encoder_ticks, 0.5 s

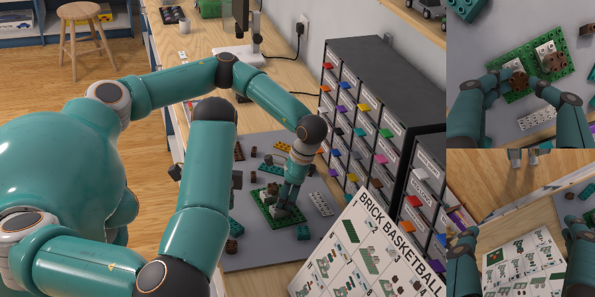R joints 124 63 -60 120 118 -101 6, 366 -102 277, 0 1 -100, 9 100 1, 126, tips 0 -75 146, 12 74 147, -12 74 147. L joints 100 66 -77 92 -82 94 134, 502 253 59, -22 9 -97, 9 99 7, 22, tips 0 19 144, 12 -19 146, -12 -20 146. Torso joints 403. Base. Camera 446 -827 955, -8 82 -57, 100 9 -1
3456,2762,1367,3413,3387,896,2112,126,0,-75,146,12,74,147,-12,74,147,3184,2794,1174,3092,1111,3115,3571,22,0,19,144,12,-19,146,-12,-20,146,403,0,0,2048

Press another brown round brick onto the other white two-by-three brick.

3457,2761,1367,3411,3387,895,2112,126,0,-75,146,12,74,147,-12,74,147,3179,2793,1173,3092,1107,3110,3570,8,0,-4,133,12,2,137,-12,0,137,402,0,0,2048
